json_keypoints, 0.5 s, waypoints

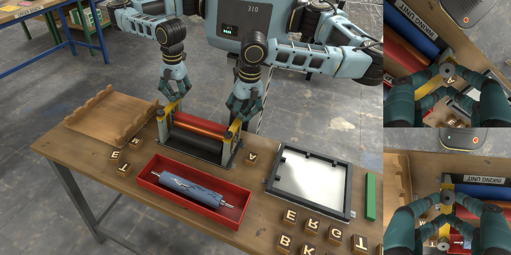R 419 -113 962, 0 0 -100, -10 99 0, 19, tips 18 -17 131, 19 18 131, -19 5 127, -19 -6 127. L 410 129 962, -1 1 -100, -69 72 1, 19, tips 19 17 131, 19 -18 131, -19 -6 127, -19 5 126. Base. Camera 1025 273 1469, -65 -35 -67, -46 89 -1
{"right": {"points": [418.8, -113.3, 1082.4, 420.7, -132.8, 962.5, 416.8, -93.9, 962.4], "thumb": [18.3, -16.9, 131.2], "index": [18.6, 18.4, 130.9], "middle": [-18.6, 5.0, 126.6], "ring": [-18.6, -6.3, 126.7]}, "left": {"points": [410.3, 127.9, 1082.0, 396.2, 142.7, 962.1, 423.1, 114.4, 961.8], "thumb": [18.8, 17.5, 131.0], "index": [18.6, -17.8, 131.0], "middle": [-18.6, -6.2, 126.8], "ring": [-18.6, 5.0, 126.4]}, "base": [0.0, 0.0, 0.000]}

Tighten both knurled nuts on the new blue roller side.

{"right": {"points": [413.8, -102.0, 1082.3, 430.4, -120.5, 962.3, 397.0, -84.1, 962.3], "thumb": [18.3, -23.3, 130.7], "index": [18.6, 24.4, 131.2], "middle": [-18.6, 10.9, 127.1], "ring": [-18.6, -12.3, 127.2]}, "left": {"points": [399.6, 132.8, 1081.8, 374.4, 136.9, 962.0, 422.6, 129.2, 961.6], "thumb": [18.8, 23.3, 131.4], "index": [18.6, -23.6, 131.2], "middle": [-18.6, -12.1, 127.4], "ring": [-18.6, 11.1, 127.1]}}
